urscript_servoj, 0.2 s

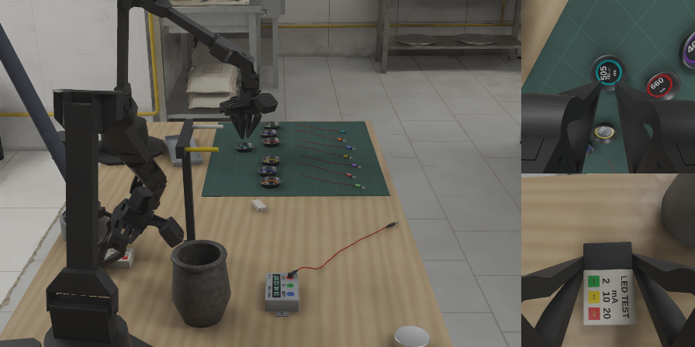R joints 74 16 120 39 57 54, 50 -125 10, -53 6 -85, 11 99 0, 49. L joints 11 6 117 -3 58 -48, 389 413 47, -3 5 -100, 87 50 0, 16. Camera 226 -1339 720, 10 91 -41, 99 -12 -1
servoj([1.2842, 0.2781, 2.0975, 0.6780, 0.9972, 0.9445]) # right
rq_move(64) # right
servoj([0.1954, 0.1096, 2.0506, -0.0485, 1.0194, -0.8291]) # left
rq_move(193) # left

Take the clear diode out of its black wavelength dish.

servoj([1.2860, 0.2761, 2.0998, 0.6768, 0.9957, 0.9439]) # right
rq_move(103) # right
servoj([0.2040, 0.1354, 2.0573, -0.0609, 0.9971, -0.8279]) # left
